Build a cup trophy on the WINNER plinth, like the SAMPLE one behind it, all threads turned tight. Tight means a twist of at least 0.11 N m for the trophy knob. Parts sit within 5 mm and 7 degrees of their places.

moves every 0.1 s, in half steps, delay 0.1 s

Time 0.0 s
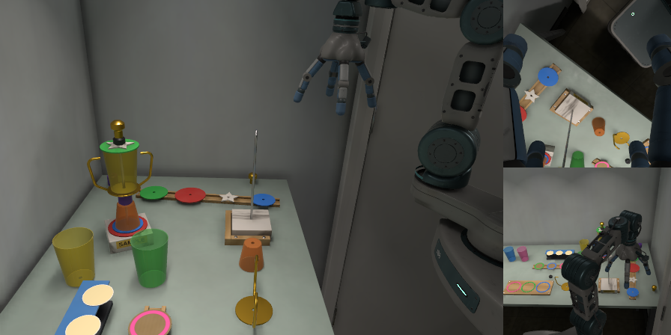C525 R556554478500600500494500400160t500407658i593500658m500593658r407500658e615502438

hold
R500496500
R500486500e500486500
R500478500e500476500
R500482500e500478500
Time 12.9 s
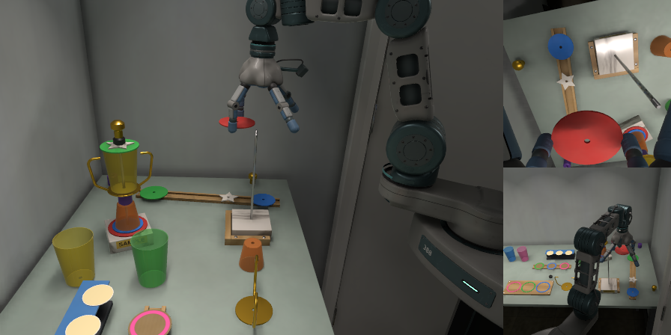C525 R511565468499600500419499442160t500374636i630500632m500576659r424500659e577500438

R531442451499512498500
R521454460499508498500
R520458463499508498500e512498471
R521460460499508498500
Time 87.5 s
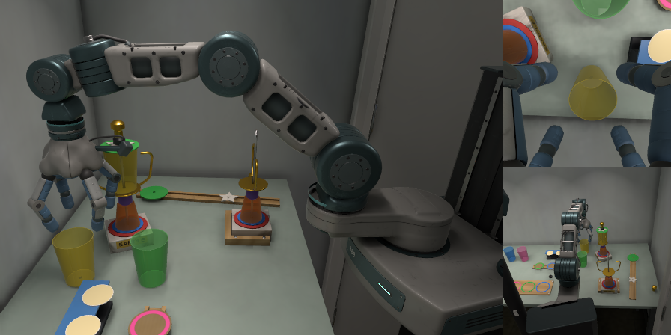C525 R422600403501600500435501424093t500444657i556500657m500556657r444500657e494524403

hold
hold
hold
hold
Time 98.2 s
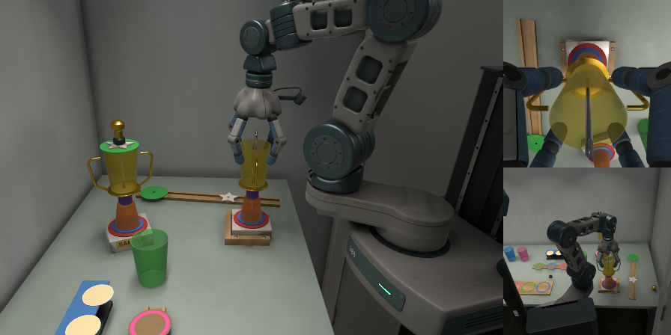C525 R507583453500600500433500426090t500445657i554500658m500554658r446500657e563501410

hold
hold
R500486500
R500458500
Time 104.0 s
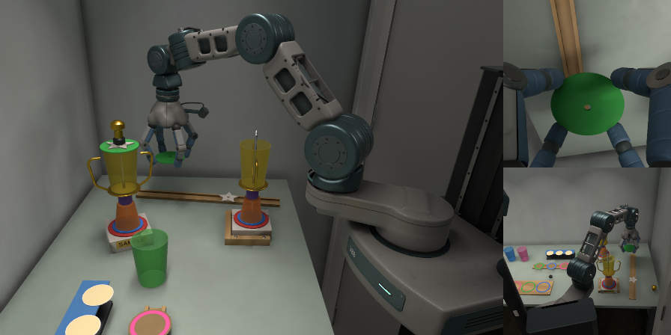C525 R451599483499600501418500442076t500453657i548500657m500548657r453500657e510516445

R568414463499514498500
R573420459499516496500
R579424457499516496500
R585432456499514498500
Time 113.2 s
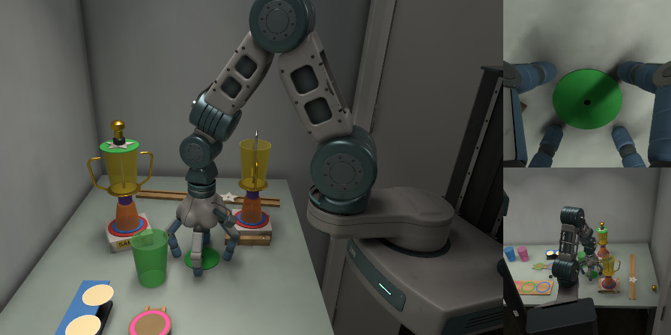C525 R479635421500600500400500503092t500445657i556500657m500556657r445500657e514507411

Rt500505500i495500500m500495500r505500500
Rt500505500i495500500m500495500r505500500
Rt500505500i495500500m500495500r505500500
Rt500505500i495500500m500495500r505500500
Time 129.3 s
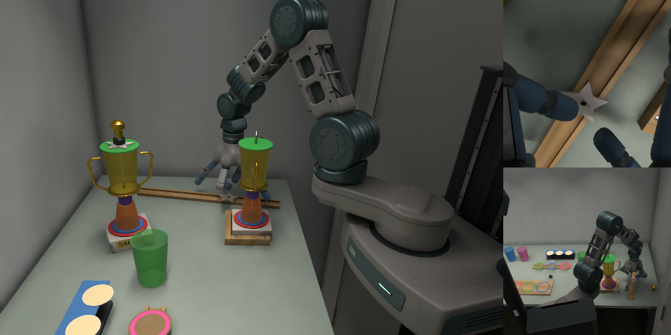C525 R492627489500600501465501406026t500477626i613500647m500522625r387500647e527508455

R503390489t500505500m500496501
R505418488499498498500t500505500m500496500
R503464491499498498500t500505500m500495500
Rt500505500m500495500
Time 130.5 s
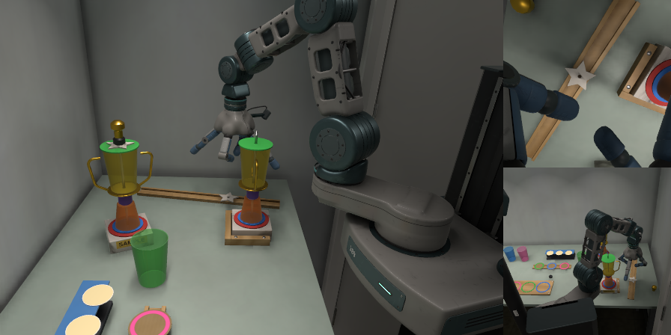C525 R493606487500600500467500405038t500471627i624500638m500529627r376500638e537502445

hold
R500502500500498500500
R496514501500490500500
R494528502500482500500
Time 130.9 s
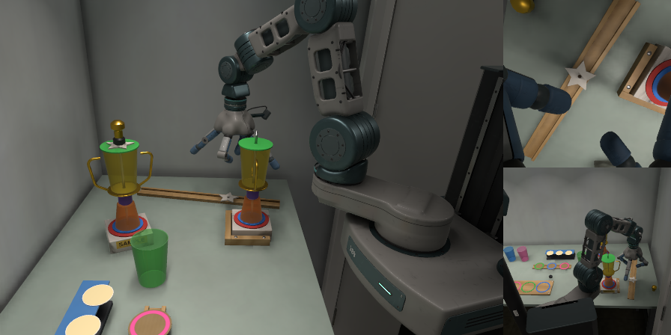C525 R493606487500600500469500405046t500467628i624500638m500532627r376500638e537502446

R491540505500474500500
R489548505500468500500
R487552506500464500500
R487552506500464500500
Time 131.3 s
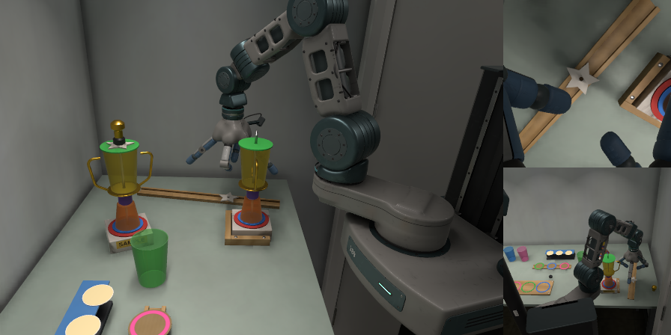C525 R491615488500600500488500401046t500467628i624500638m500532627r376500638e532505451

R487550506501464502500
R487548504501466502500
R490540503501474502500
R494530502500482500500
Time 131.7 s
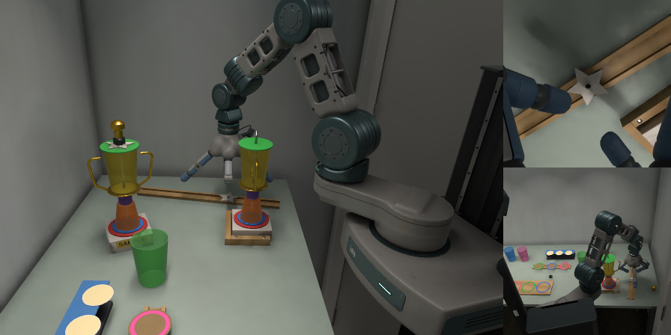C525 R489625489500600500511500401046t500467628i624500638m500532627r376500638e528509456

R498514501500490500500
R498504501
hold
hold
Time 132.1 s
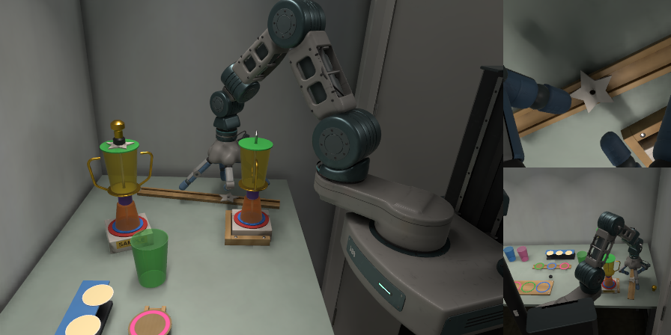C525 R488629489500600500520500402046t500467628i624500638m500532627r376500638e525511458

R500518500
R500536500502500501500
R500544500
R500538500
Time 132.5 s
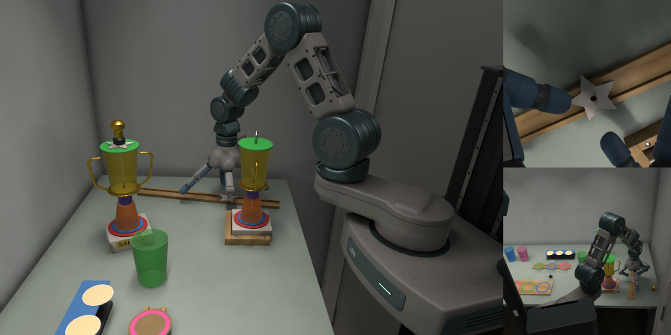C525 R488633489500600500520500402046t500467628i624500638m500532627r376500638e524512459

R500530500
R500524500
R500514500500500500500
hold
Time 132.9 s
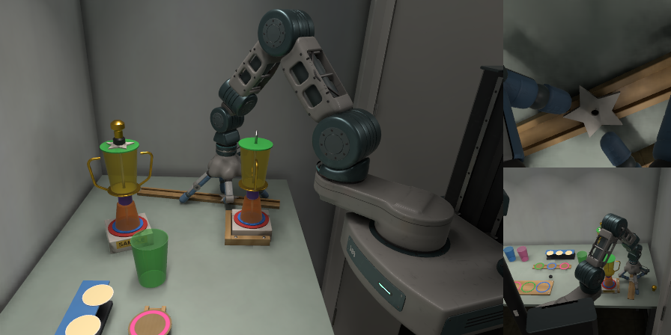C525 R488640489500600501520501402046t500467628i624500638m500532627r376500638e521515462

hold
R500500500t500505499m500495500
R500502500
Rt500505499m500495500
Rt500505500m500495500
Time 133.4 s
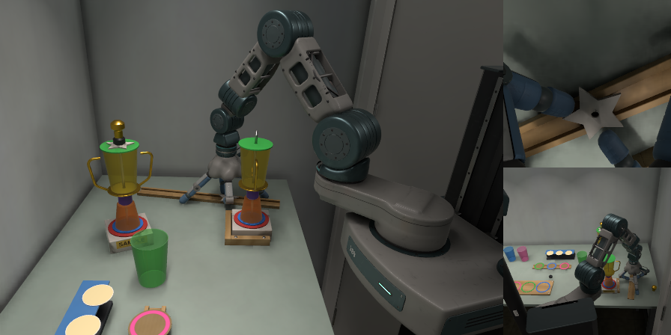C525 R488640489500600500520500402037t500472627i624500638m500528627r376500638e520516462

Rt500505500m500495500
Rt500500499m500499500
Rt500501498i498500502m500497497r502500502
Rt500502497i494500505m500496496r507500506
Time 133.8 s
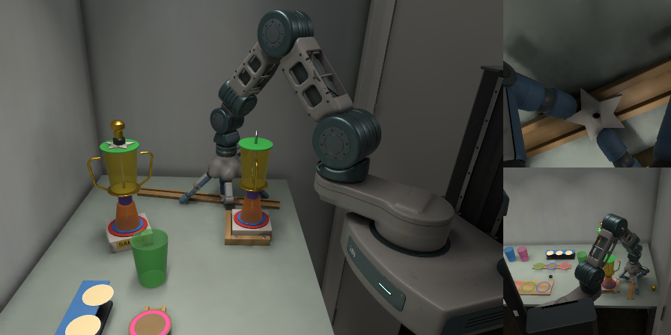C525 R488640490500600500520500402034t500473627i624500638m500527628r376500638e520516462

Ri493500506
hold
Rt500502499i493500505r507500506
Ri493500505
hold
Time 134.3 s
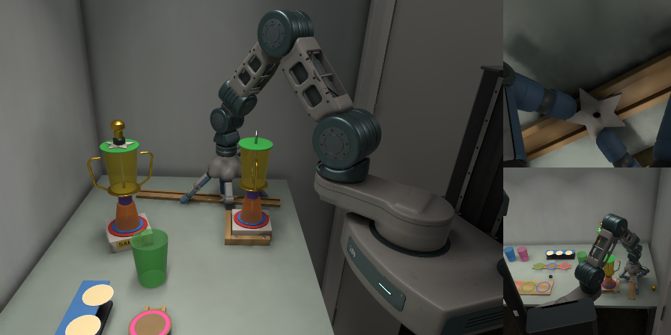C525 R488640490500600501520501402033t500474627i621500640m500526627r378500640e520516462

Ri493500505
hold
hold
R500502500
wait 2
R500498500r507500506
R502492499
R502488499
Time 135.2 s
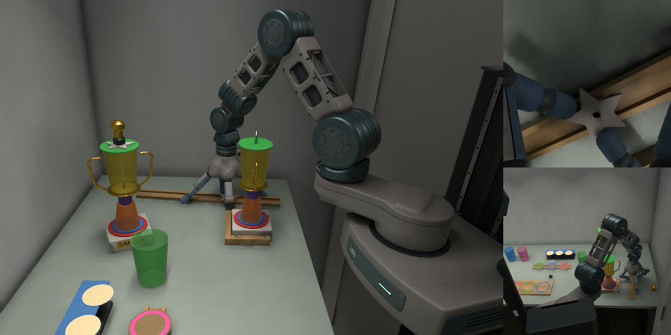C525 R488639490500600500520501402033t500474627i619500641m500526627r380500642e520516462

R502484499i496500503r506500505
R500480500t500501499i496500503m500498499
R499478498
R499486498t500504501i510500493m500498502r489500491
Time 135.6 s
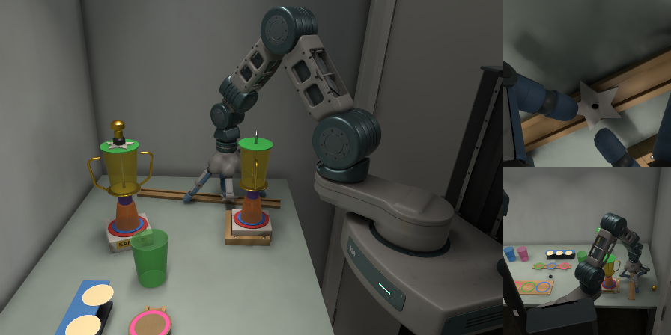C525 R488636490500600501520501402029t500475626i614500645m500523625r387500647e522514460

R498494501m500497503
Rt500504501
R500500500t500505500m500496501
Rt500505500i501500499m500495500
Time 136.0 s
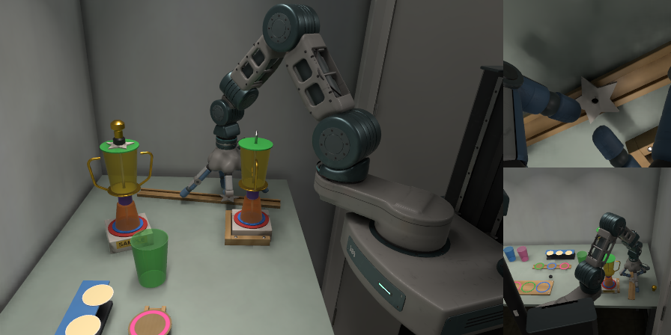C525 R488634489500600500520501402021t500480627i623500639m500520628r377500639e523513460

Rt500505500m500495500
Rt500505500m500495500
Rt500505500m500495500
Rt500505500m500495500
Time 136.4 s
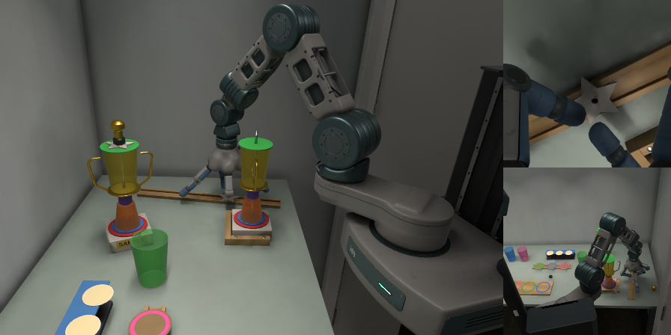C525 R488634489500600500520500402009t500487627i624500638m500515628r376500638e523513460

Rt500505500m500495500
Rt500501500m500501500
Rt500484500m500515500
Rt500479500m500519500
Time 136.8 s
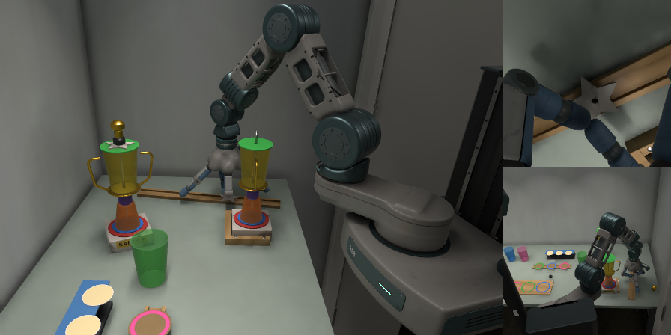C525 R488634489500600500520500402002t500490627i624500638m500512628r376500638e523513460

Rt500484500
Rt500493500m500508500
hold
Rt500499500
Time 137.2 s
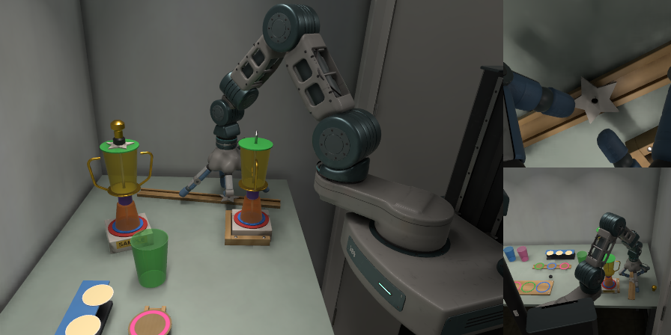C525 R488634489500600500520500402038t500471627i624500638m500528628r376500638e523513460

R501506498
R503514495
R503520495
R501522498500498500500
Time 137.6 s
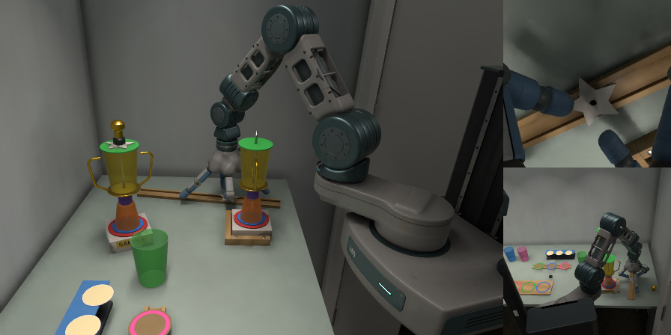C525 R488636489500600500520500402040t500470628i624500638m500530628r376500638e522513460

R502520499
R500514500
R500508500
hold
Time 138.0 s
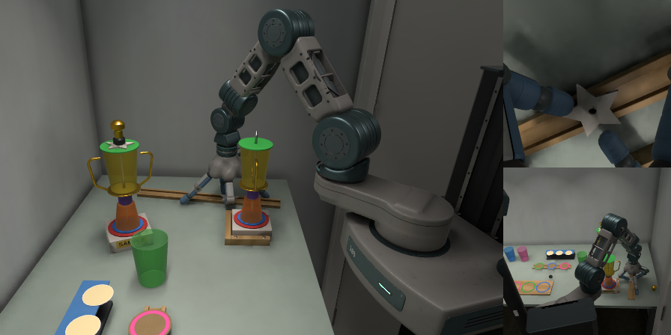C525 R488640489500600500521501402040t500470628i624500638m500530628r376500638e520516462

hold
Rt500505500m500495500
hold
Rt500505500m500495500
Rt500505500m500495499
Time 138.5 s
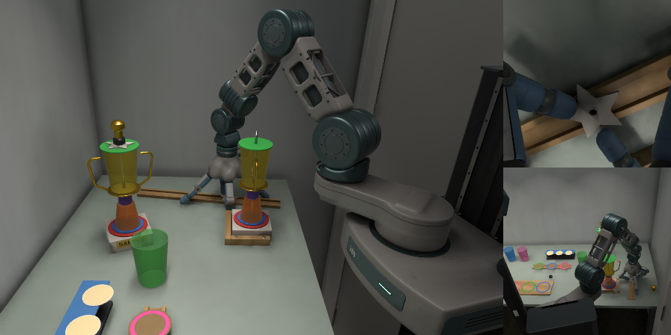C525 R488640489500600501521501402031t500475627i624500638m500525628r376500638e520516462

Rt500505500m500495499
Rt500505500m500499500
Rt500501500
Rt500500499i499500501m500498498r501500501
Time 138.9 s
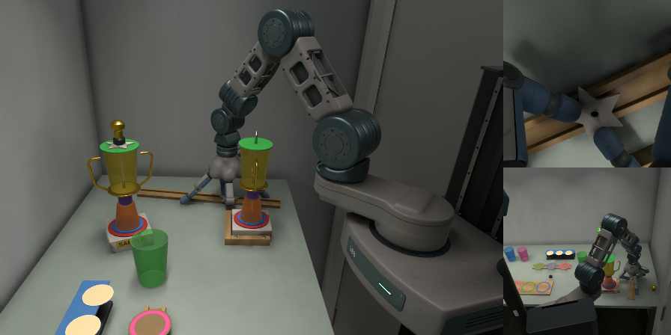C525 R488640489500600500521501402024t500480628i624500638m500523628r376500638e520516462

Rt500501498i495500504m500496497r505500504
Ri493500506r507500506
hold
Ri493500505m500497499r507500506
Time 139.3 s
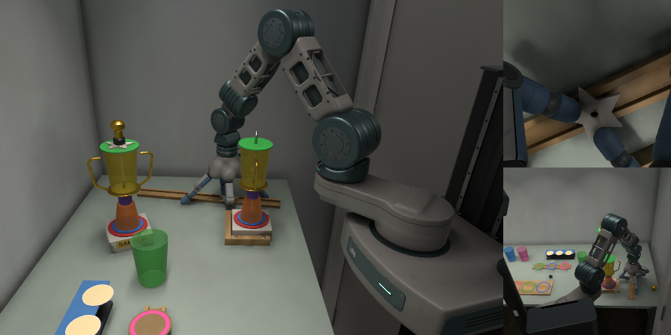C525 R488640489500600500521500402024t500479627i622500640m500522627r378500640e521515462

Ri493500505
Ri493500505
hold
hold
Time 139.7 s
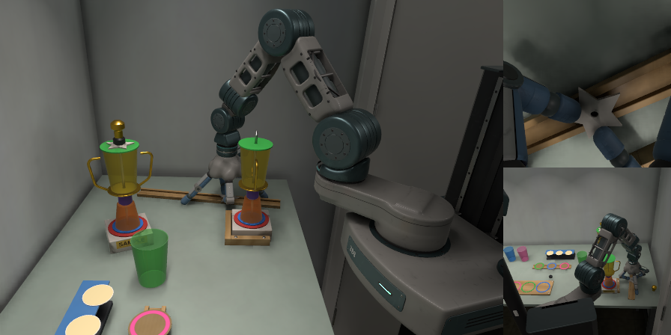C525 R488639489500600500521501402024t500479627i620500641m500522628r379500641e521515461

Ri493500505m500497497r507500505
hold
R500498500
R500490500
R500480500m500497498r507500505
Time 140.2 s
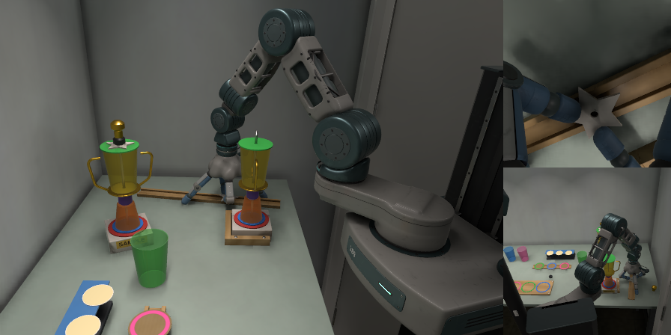C525 R488639489500600500521501402024t500479627i618500643m500522627r382500643e521515461

R500470500i495500504r507500505
R500454500i496500503r507500505
R502434499i496500503r507500504
R500414500498498501500i495500503r507500504
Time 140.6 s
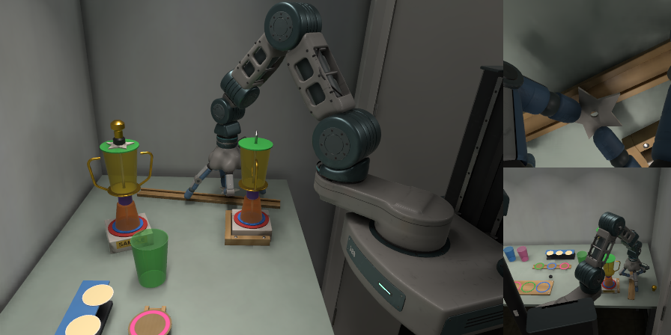C525 R488629489500600501521501402024t500479627i611500648m500522627r391500649e526510457

R500398500498496499500i495500503r506500504
R500392500499494498500i495500503
R499390498
R501390496500496500500i497500502r502500501
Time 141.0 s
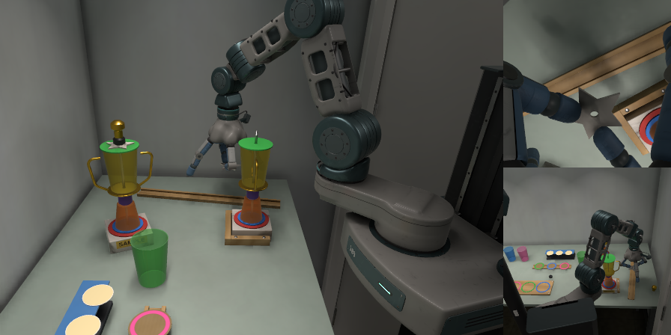C525 R488610488500600500524500403024t500479627i606500651m500522627r396500653e533505451

R503390491498494501500i497500502
R508392479498494499500
R513394467499494498500
R517404453499494498500
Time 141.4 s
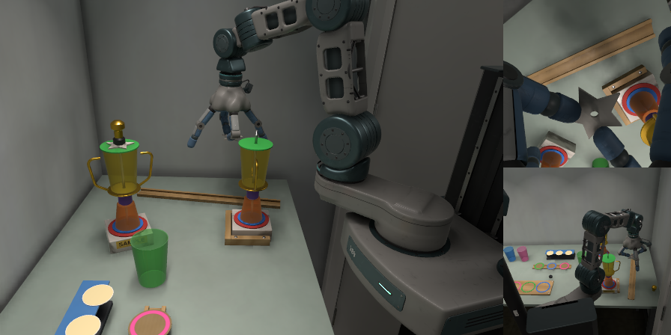C525 R490587485499600500527500404024t500479627i603500653m500522627r398500654e542500443

R521412439499494498500
R527426425498494499500
R531438415498494499500
R535454408499494498500
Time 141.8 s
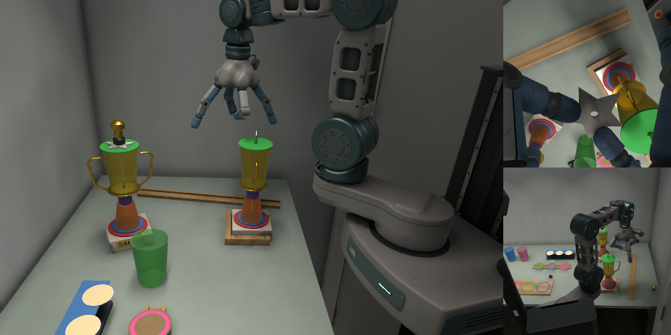C525 R496569470499600500532500405024t500479627i603500653m500522627r398500654e556498430

R536466404499494498500
R532480411
R527490429498496499500
R516498457
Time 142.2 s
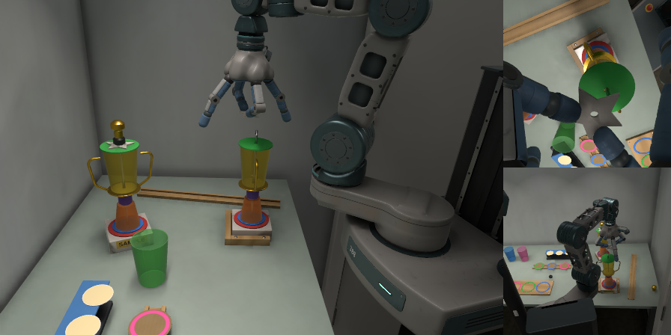C525 R502564452500600501535501406024t500479627i603500653m500522627r398500654e567500420

hold
hold
R498500501
hold
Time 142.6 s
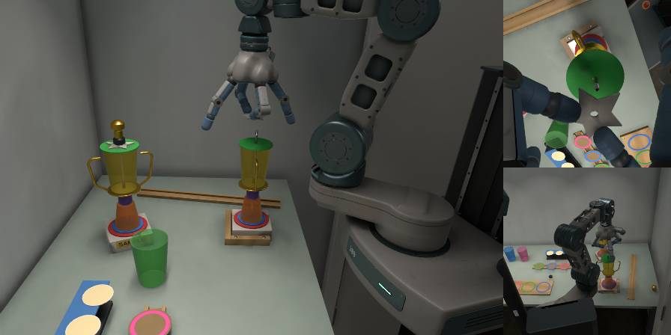C525 R503564450500600500536500407024t500479627i603500653m500522627r398500654e568501419

R502504501
R508518506
R513528509
R510528505
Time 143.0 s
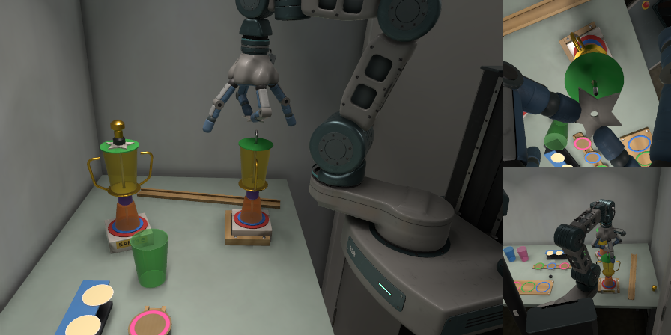C525 R505567451500600500535500406024t500479627i603500653m500522627r398500654e569501419

R505522503
R500518500
R500518500
R500518500
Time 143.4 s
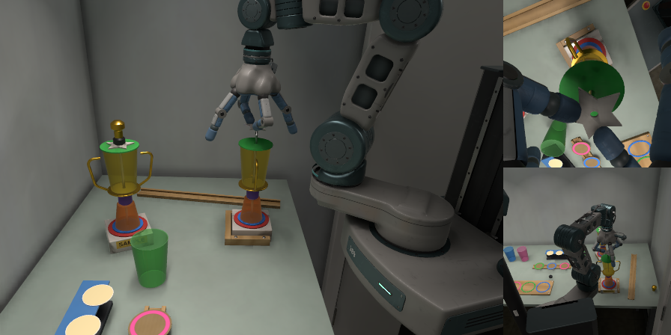C525 R505571451500600500536499407024t500479627i603500653m500522627r398500654e569501419

R500518500
hold
hold
hold
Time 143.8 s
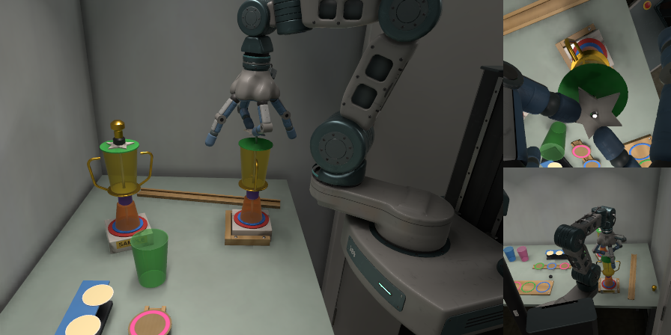C525 R505574451500600500536500407024t500479627i603500653m500522627r398500654e569501419

R500506500
R500512500
R500514500
R500512500
hold
